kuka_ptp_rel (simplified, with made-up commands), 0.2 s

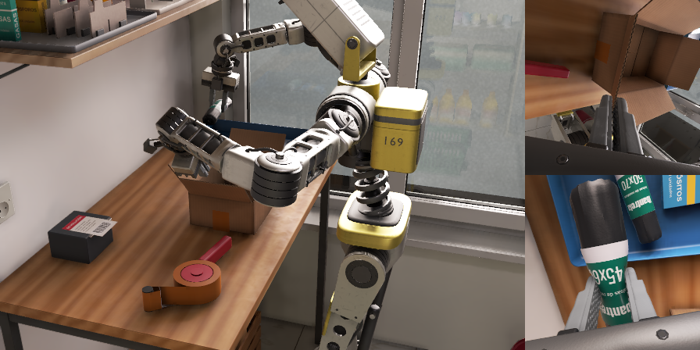R joints 115 45 -122 79 -78 73 -64, 552 -315 188, 16 -6 -98, -98 -8 -16, 28. L joints 131 85 -123 115 131 -76 26, 348 261 242, 0 -64 -77, 0 -77 64, 4. Torso joints 480. Base. Camera -228 1520 873, 29 -86 -42, -95 -32 0

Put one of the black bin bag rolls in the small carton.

R: PTP_REL {A1 2.70, A2 -1.39, A3 1.41, A4 6.67, A5 -0.24, A6 1.46, A7 8.32}
R: GRIP(26.1)
L: PTP_REL {A1 -0.02, A2 -0.04, A3 -0.01, A4 -0.05, A5 0.02, A6 0.01, A7 -0.03}
L: GRIP(6.9)
